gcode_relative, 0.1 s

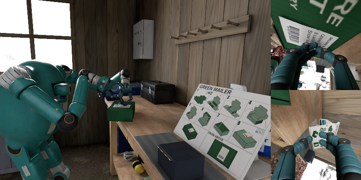R 520 -54 204, 91 -3 -41, 41 11 91, 15, tips 0 -17 145, 12 15 146, -12 16 146. L 521 123 94, 5 -53 -85, 96 27 -11, 0, tips 0 7 144, 12 -4 144, -12 -2 146. Base. Camera 648 -1035 375, -5 99 -16, 100 5 1

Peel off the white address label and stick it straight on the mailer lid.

T2 G91 G1 X6.8 Y2.5 Z0.0
T2 M100 (index) 0.0 1.2 -0.5
